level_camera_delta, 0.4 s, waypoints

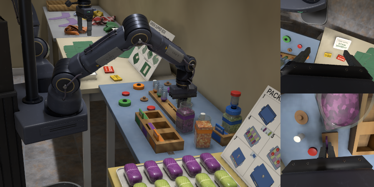R 203 699 1478, 0 100 0, -95 0 -32, 5. L -270 456 1899, 0 100 0, -51 0 86, 110. Base. Camera 742, 1 39 92, 100 -3 0

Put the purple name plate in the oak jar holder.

R487428487500500500495 L500500500500500500500
